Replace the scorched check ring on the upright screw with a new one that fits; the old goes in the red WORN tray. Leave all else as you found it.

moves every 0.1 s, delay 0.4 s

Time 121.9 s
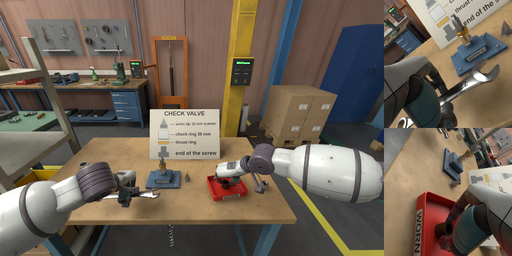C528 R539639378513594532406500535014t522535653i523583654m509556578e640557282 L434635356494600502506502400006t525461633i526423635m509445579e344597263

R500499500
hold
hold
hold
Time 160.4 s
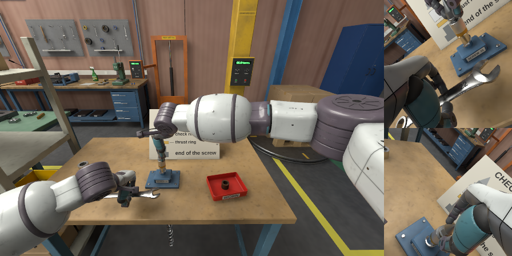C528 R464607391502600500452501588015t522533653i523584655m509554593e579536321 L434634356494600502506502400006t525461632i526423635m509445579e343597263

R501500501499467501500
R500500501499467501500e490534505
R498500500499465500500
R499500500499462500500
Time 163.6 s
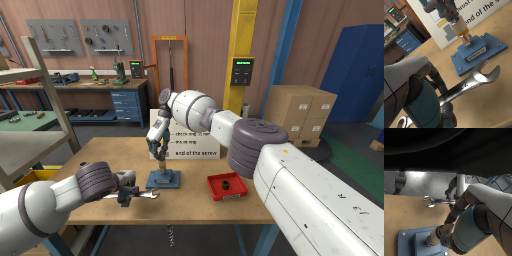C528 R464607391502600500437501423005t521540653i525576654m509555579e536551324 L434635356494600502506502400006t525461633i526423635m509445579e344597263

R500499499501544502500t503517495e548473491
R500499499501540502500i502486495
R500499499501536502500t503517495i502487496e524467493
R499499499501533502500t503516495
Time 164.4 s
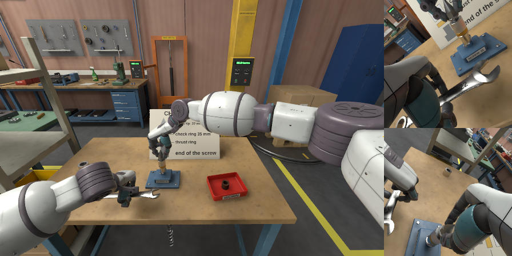C528 R464608391501600499407501537006t521540653i524576654m509556578e580540321 L434635356494600502506502400006t525461633i526423635m509445579e344597263

R499500499501531500500e498515503
R499500500501537500500t505517495i502485495e493530506
R499500500500544499500e484535508
R498500500500550499500
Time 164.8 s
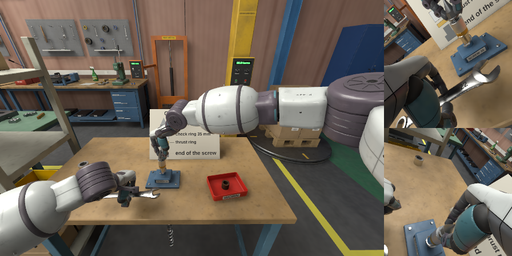C528 R465607391500600499432501573005t520540653i524577654m509556578e581525319 L434635356494600502506502400006t525461633i526423635m509445579e344597263

R498500500500554498500t504518495i503484495
R498500499501549498500t502509498i501492498e453497508
R498500499501536498500t500501500i500501500
R498500500501521498500t501500500
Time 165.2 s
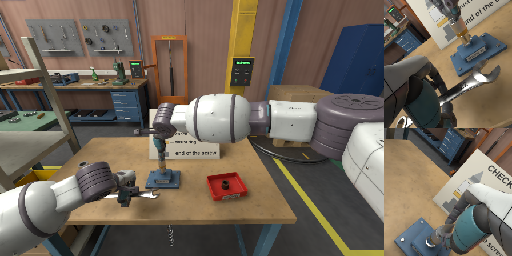C528 R465607390499600498479501598005t521540653i524577654m509556578e579535321 L434634356494600502506502400006t525461633i526423635m509445579e344597263

R499500501500510498500t501499500
R500500501500503498500i500500499
Rt502499500i500501500
Rt502497499i500504500
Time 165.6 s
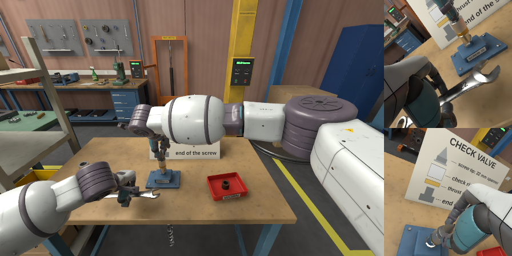C528 R465607390498600500538501593007t520539653i523579654m509556578e564537324 L434635356494600502506502400006t525461633i526423635m509445579e344597263

Ri499503500
Rt501497500i500501500
Rm500499504
R500500500500496500500t500498501i500500501m500499507
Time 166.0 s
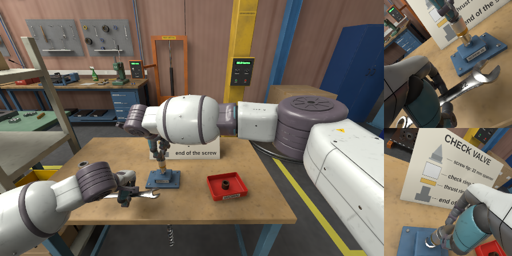C528 R464607390500600500542500591010t520537653i523580654m509556578e560537324 L434635356494600502506502400006t525461633i526423635m509445579e344597263

R500500500500488500500i500501500m500500507
R501499500500474500500m500500504e525498497
R501499500500458501500i500501500m500500503
R502499500500450501500m500500503e548502491
R502499500500450501500e541500491
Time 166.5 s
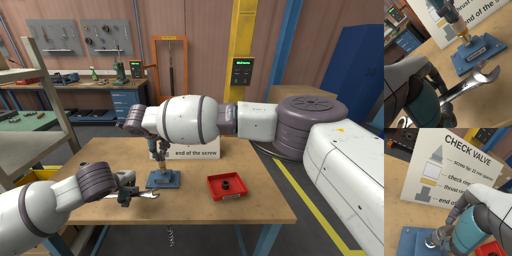C528 R464607391500600500540500591014t521533653i523582654m509555582e561537324 L434635356494600502506502400006t525461633i526423635m509445579e344597263

R500498500500454502500m500500503e532498492
R499499501500459502500
R499500501500464502500m500500503e514498496
R500499501500467502500e507490497
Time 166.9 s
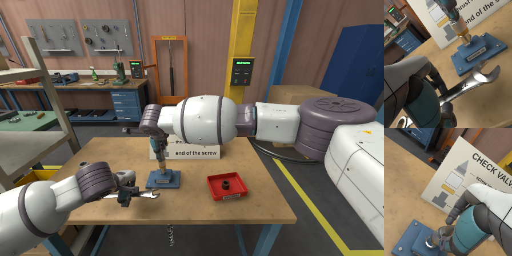C528 R464608391502600499491501600015t521533653i523583655m509555588e574537322 L434635356494600502506502400006t525461633i526423635m509445579e344597263

R500498501500468502500m500500502e505499498
R500499500499468502500
R500501500499468501500
R500500502499467501500e490531504
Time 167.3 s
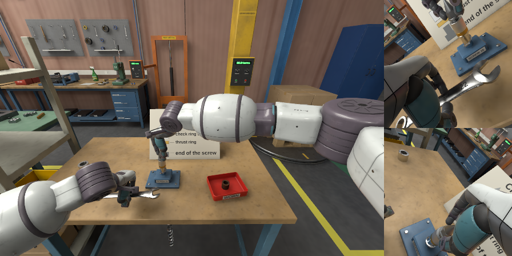C528 R464608390502600500437501578015t521533653i523583655m509554591e582537320 L434634356494600502506502400006t525461633i526423635m509445579e344597263

R499500501499465501500
R499500500500462500500
R499500500500459500500e463521507
R499500500500455500500
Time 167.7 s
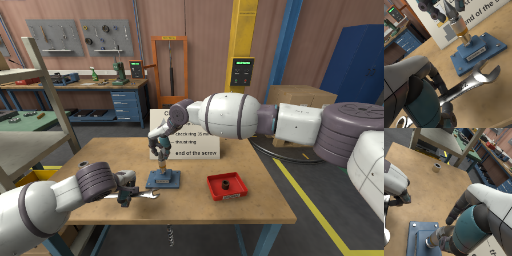C528 R464607391501600500410501543015t521533653i523583655m509554593e583541320 L434635356494600502506502400006t525461633i526423635m509445579e344597263

R499500500499451499500
R498501499499449499500e424498507
R497501499499448499500
R498500499500453498500t500503500i500498500
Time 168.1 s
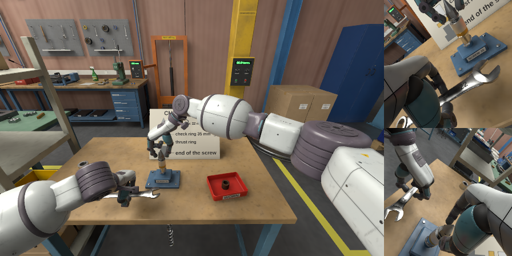C528 R464607391500600501400500492015t521533653i523583655m509554593e573552322 L434634356494600502506502400006t525461633i526423635m509445579e344597263

R498499498500465498500t500504499
R500499498500478498500t501511498i501491498m500500498
R501499499500490498500t500502500i500499500m499500500
Rt500497501i500498501
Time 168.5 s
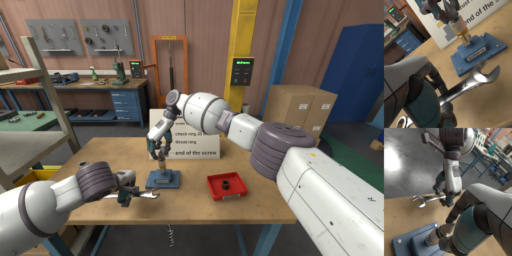C528 R464607391498600500429499430015t521533653i523583655m509554593e546553325 L434634356494600502506502400006t525461633i526423635m509445579e344597263

Rt501508498i501493498m500500499
Rt502520494i503480494m500500496
Rt503524492i504477491
R500500500500503499500t501515495i502485495m500500496
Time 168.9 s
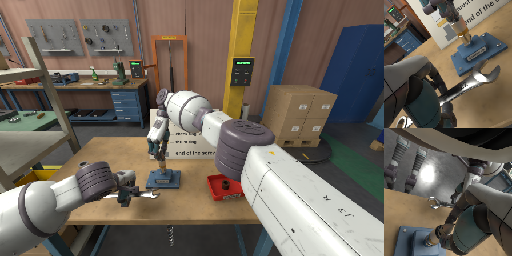C528 R464607391498600500458499409008t521538653i524579654m509554592e527551323 L434634356494600502506502400006t525461633i526423635m509445579e344597263

R500499500500511500500t501510497i501490497m500500496
R501499500500523500500m500500496e545503506
R501499500500538500500t501512496i502489496m500500496
R501498500500548501500t501517495i502485495m500500496e582507503
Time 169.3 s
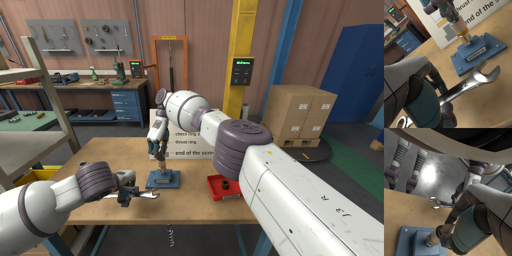C528 R464607390500600500458500409005t522540652i524577654m508554589e526551323 L434634356494600502506502400006t525461633i526423635m509445579e344597263

R502498500500551502500t502520494i503482494m500500496
R501498500500551502500t502524492i503478492m500500497e575500493
R500498499500548502500t503526490i505475490m500501497e563488492
R500498499501544502500t503527490i505474490e552477491
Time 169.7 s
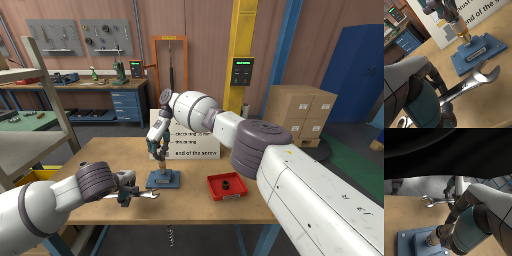C528 R464608391502600500433501426006t522539652i524577654m508555584e542552325 L434634356494600502506502400006t525461633i526423635m509445579e344597263

R500498499501541502500t504529489i505472489
R500498498501537502500e529468492
R499498498500534502500
R499498498500532502500t506528490i501475490
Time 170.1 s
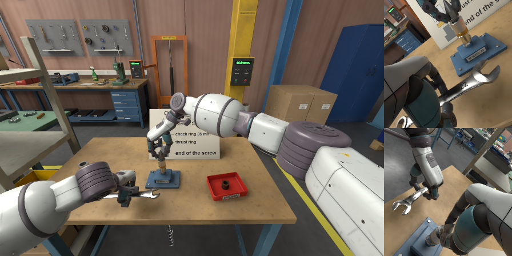C528 R464608391503600499401502487005t522540652i524577654m509555579e570551323 L434634356494600502506502400006t525461633i526423635m509445579e344597263

R499499498501531501500t507526491i501477491e501460496
R499499498501531500500t507524492i501479492e498470497
R499499498500531500500t506523493i502480493e497492500
R499499499500532500500t506521493i502481493e499514502
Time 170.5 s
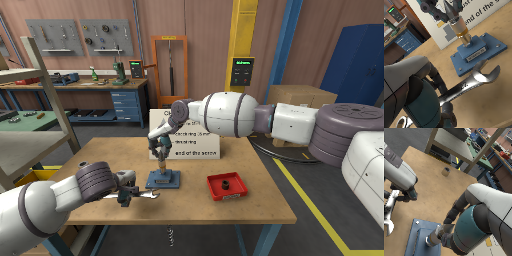C528 R464608391501600499408501539005t519540652i527576654m509556578e581539320 L434635356494600502506502400006t525461633i526423635m509445579e344597263

R499500499501537499500t507520494i503482494e494531505
R498499499501544499500t506519494i503483494e483538508
R498499499501551499500i503482494
R497500499500555499500t504520494
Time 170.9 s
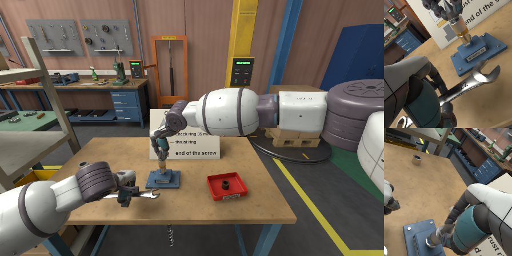C528 R465608391500600499433501574005t520540652i524577654m509556578e582529319 L434634356494600502506502400006t525461633i526423635m509445579e344597263

R497499499501551498500t502511497i502490497
R497499500501537498500t500501500i500499500e459499506
R498500500500522498500t501500500i500501500
R499500500500510498500t502499500
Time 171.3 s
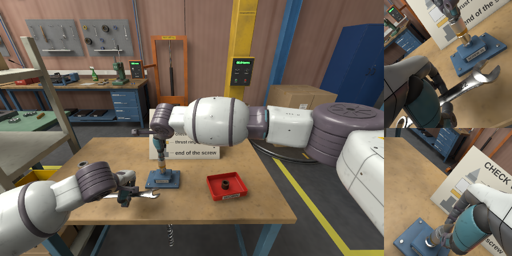C528 R465607390499600499486501599005t522540653i524577654m509556578e576541322 L434634356494600501506502400006t525461633i526423635m509445579e344597263

Ri500501500
Rt501499500
Rt501497500i499503500
hold
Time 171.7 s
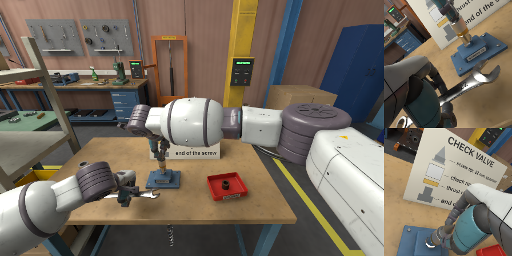C528 R465608390499600500539501592008t520538653i524578654m509556578e563541324 L434635356494600502506502400006t525461633i526423635m509445579e344597263

hold
Rt500498500m500499506
Rm500499507
Ri500501500m500499506
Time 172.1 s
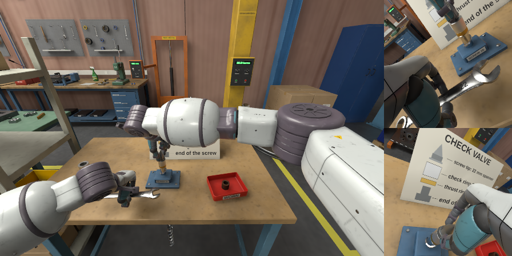C528 R464608390500600500542500591011t522536653i523580654m509556578e561541325 L434635356494600502506502400006t525461633i526423635m509445579e344597263

Rt499499500m500500503
Rm500500503
Lt501490495
R500499500500497500500m500500503
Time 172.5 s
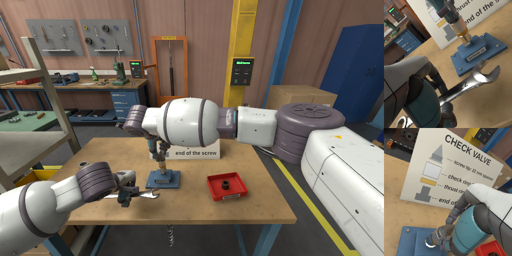C528 R464608390500600500542500591014t522534653i523582654m509554583e561541325 L434635356494600502506502400006t525461633i526423635m509445579e344597263

R500499501500489500500m500500503
R500499501500476501500m500500503e524498497
R501500500500460501500m500500503
R502499500500449501500m500500503e546502492
R502499500500447501500e542496491
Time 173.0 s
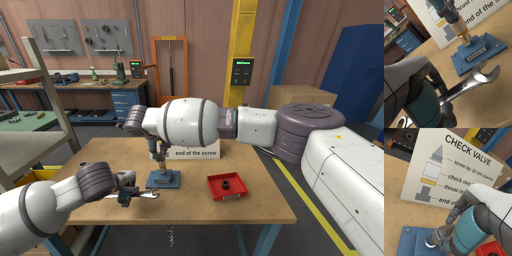C528 R464608390501600500540500591015t521533653i523583655m509554588e561541324 L434635356494600502506502400006t525461633i526423635m509445579e344597263

R500499500500449502500e531478491
R499499500500456502500e518470493
R499497501500463502500e511478495
R500499501500468502500e508500498
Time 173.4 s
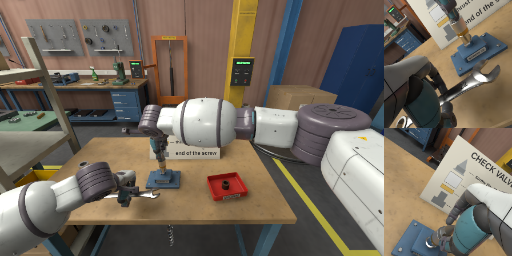C528 R464608391502600499492501600015t521533653i523583655m509554592e574541323 L434635356494600502506502400006t525461632i526423635m509445579e344597263

R501498501499468502500
R501499501499468502500e503528501
R500500501499468502500
R499500501500467501500
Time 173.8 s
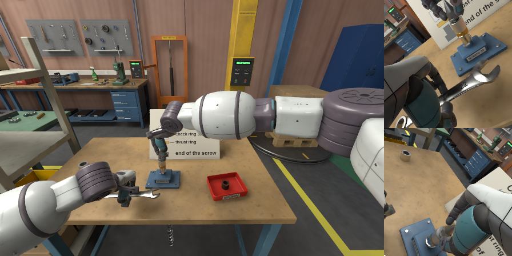C528 R464608391502600500435501576015t521533653i523583655m509554593e581532320 L434635356494600502506502400006t525461632i526423635m509445579e344597263

R499501500499464500500
R499500500499461500500e470526507
R499500500499458500500
R499500500500455500500
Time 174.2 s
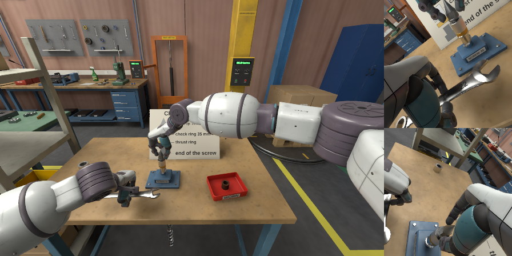C528 R464607391501600500409500541015t521533653i523583655m509554593e582541320 L434635356494600502506502400006t525461632i526423635m509445579e344597263

R499500500500451500500e436505508
R498500500500449499500
R498500499500448498500i500501500
R498501498499455498500t500503500i500497500
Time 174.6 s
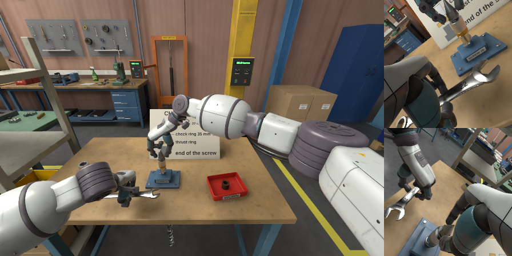C528 R464608391500600500400500496015t521533653i523583655m509554593e572552323 L434635356494600502506502400006t525461632i526423635m509445579e344597263

R498500498499467498500t500504499i500496499m500500499
R500499499500481498500t501512497i501488497m500500497
Rt500501501i500500501m500501500
R502499500t500497501i499503501m500500501
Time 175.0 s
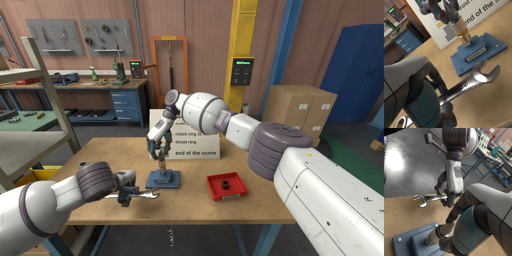C528 R464608391498600501432500427015t521533653i523583655m509554593e545553325 L434635356494600502506502400006t525461632i526423635m509445579e344597263

R501499499500500498500t501509498i501490497m500500499
Rt503525492i504475491m500500496
R499500500t503530489i505470489m500500496
Rt503523493i504479493m500500496
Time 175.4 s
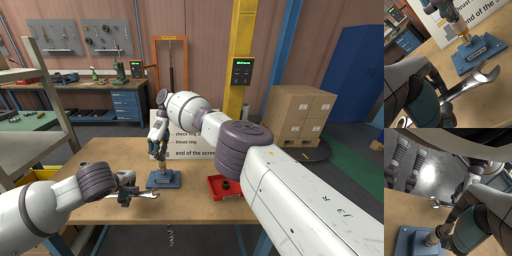C528 R464608391499600500458499409007t521538652i523579654m509554591e527551323 L434635356494600502506502400006t525461632i526423635m509445579e344597263

Rt502516495i503485495m500500496
R500500500500505500500t502519494i503482494m500500496
R500500500500513500500t501513496i501488496m500500496e526500505
R501499501500526500500m500500496
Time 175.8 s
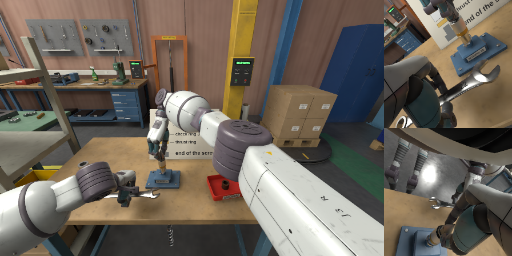C528 R464608390500600500458500409005t522540652i524577654m509554589e526551323 L434635356494600502506502400006t525461632i526423635m509445579e344597263

R501499501500540500500t501516495i502486496m500500496
R501499500500549501500t501520493i503481493m500501497e585509501
R501498500500552502500t501524492i504477492m500501498
R501498500500551503500t502526490i505475490e575497493
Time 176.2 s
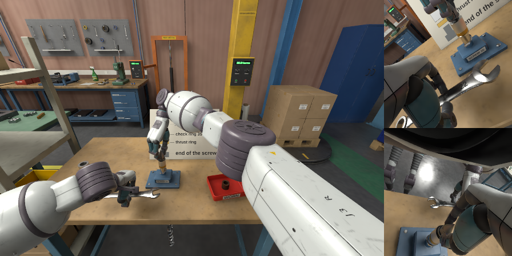C528 R464608391501600500454500411005t522540653i524577654m509554584e530551324 L434635356494600502506502400006t525461632i526423635m509445579e344597263

R500498500500547503500t503528489i505473489e561485492
R500498499501543502500t503529489
R500498499501540502500e536470492
R499498499501537502500t503528490i503474490
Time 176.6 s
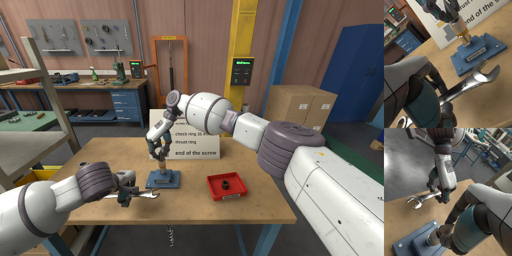C528 R464608391503600500410502457005t522540652i524577654m509555579e559553324 L434635356494600502506502400006t525461632i526423635m509445579e344597263

R499499499500533502500t504527490i503475491
R499499499500532501500t504526491i503477492e506461495
R499499499501531500500t504525491i504478492
R499499499501531500500t504522493i503480493e496474498
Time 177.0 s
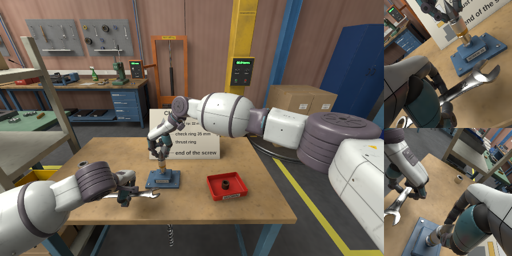C528 R464608391502600499402502518005t521540652i525576654m509556579e578544321 L434634356494600502506502400006t525461632i526423635m509445579e344597263

R499499499501530500500t504520494i503482494e499498500
R499500500500531500500t504519494i502484494e498516503
R499500499500537500500t504518495i502484495e492530506
R499500499500545499500t504517495i502485495e483537508
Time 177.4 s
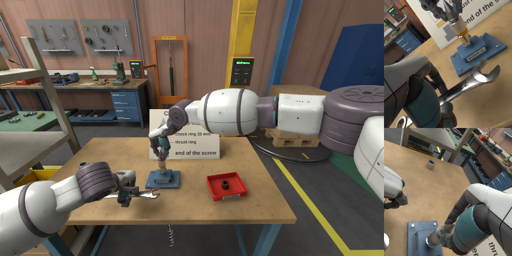C528 R464608391501600499420501560005t521539652i524576654m509555579e581529319 L434635356494600502506502400006t525461632i526423635m509445579e344597263

R499500500501551499500t504519494i503482494
R498500500501555498500
R498500500501550498500t502510498i501491498e450499509
R498500500500536498500t499500500i500501500
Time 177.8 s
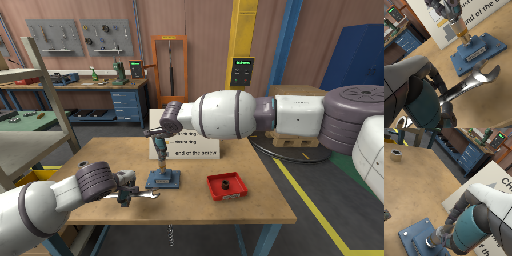C528 R464608391500600499455501589006t521540653i524577654m509555579e580533320 L434634356494600502506502400006t525461632i526423635m509445579e344597263

R498500500500521498500t501499500
R499500500i500501500
Rt502500500
Rt502499500i500501500
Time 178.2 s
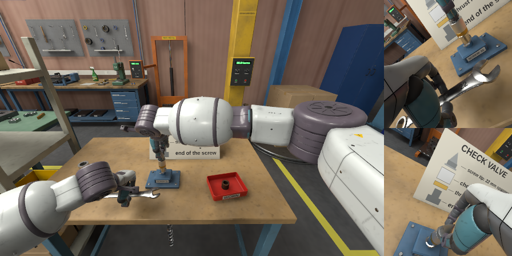C528 R465608391499600499524501597006t520539653i524577654m509555579e567540324 L434634356494600502506502400006t525461632i526423635m509445579e344597264

Rt501497500i499503500
Ri499504500
Ri499502500m500500501
Rt500498500i500501500m500499506
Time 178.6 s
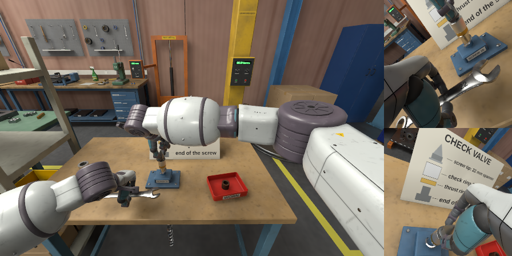C528 R464607390500600500542500591009t520537653i523579655m509555579e561540324 L434635356494600502506502400006t525461632i526423635m509445579e344597263

R500500500500496500500m500500507
R500500500500489500500m500500507
R501500500500475500500m500501505e524497497
R501499500500458501500i500501500m500500503
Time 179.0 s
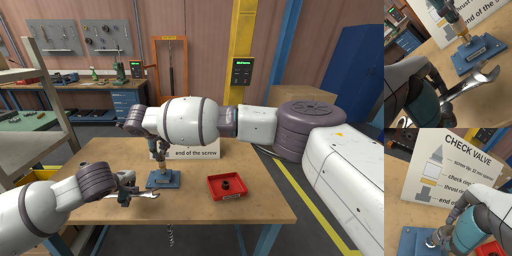C528 R464607390500600500542500591014t521534653i523582655m509555579e561540324 L434635356494600502506502400006t525461632i526423635m509445579e344597263

R502499501500448501500m500500503e548502491
R502499501500447501500e543495490
R500499500500450502500m499500503e529476491
R499499500500457502500e517471493
